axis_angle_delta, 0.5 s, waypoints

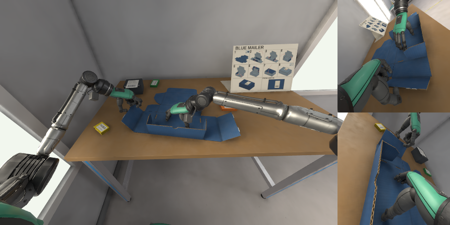R 543 56 14, 10 0 -100, 38 93 3, 96, tips 15 -13 123, 21 105 124, 4 107 125, -13 107 122, -28 104 102. L 557 290 60, 7 -10 -99, -50 86 -12, 27, tips 16 -18 106, 16 -76 107, 6 -44 75, -10 -40 66, -21 -39 59. Base. Camera 150 16 419, 75 15 -65, 18 -98 -3

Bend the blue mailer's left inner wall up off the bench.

right position: 0.0 -0.1 -2.3; rotation: 0.55 0.83 0.08 0.9; gripper: 8.9; thumb: 0.5 2.0 0.4; index: 0.0 0.0 0.0; middle: 0.1 0.0 0.0; ring: 0.0 -0.1 0.0; little: 0.0 0.0 0.0
left position: 0.3 -4.0 0.7; rotation: -0.54 0.72 0.42 0.5; gripper: 2.7; thumb: 0.3 0.1 -0.1; index: 0.0 0.0 0.0; middle: 0.0 0.1 -0.1; ring: 0.0 0.0 -0.1; little: 0.0 0.0 0.0
